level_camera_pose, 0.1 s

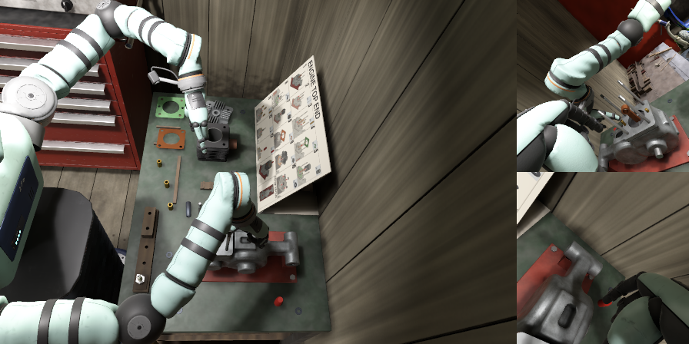R 80 840 319, -25 97 -6, 93 22 -28, 49, tips 13 -3 105, 13 82 105, 5 36 62. L -49 715 517, 8 98 -19, -39 21 90, 49, tips 13 3 105, 12 -81 106, 5 -37 62. Base. Camera 1797, 11 85 52, 99 -13 0
R520710330475597494593522472049t500500500i500500500m500500500 L488679379508598481461521590049t500500500i500500500m500500500 B500500500

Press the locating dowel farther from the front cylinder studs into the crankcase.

R520712330475597494593522472049 Lt499500500
